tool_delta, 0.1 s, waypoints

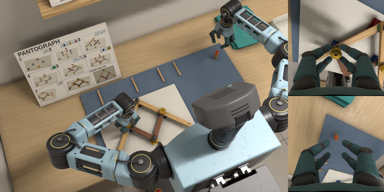R 351 1265 903, 0 100 -1, 73 -1 -69, 28, tips 19 -22 131, 19 23 131, -19 23 131, -19 -23 131. L -85 1343 514, 0 100 0, 73 0 68, 19, tips 19 17 131, 19 -18 131, -19 -18 131, -19 17 131. Base. Camera 2242, -1 90 44, 100 1 0

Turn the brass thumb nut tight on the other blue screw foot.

R500500500500500500501t500500500i500500500m500500500r500500500 L500499500500500425499t500500500i500500500m500500500r500500500 B500500500
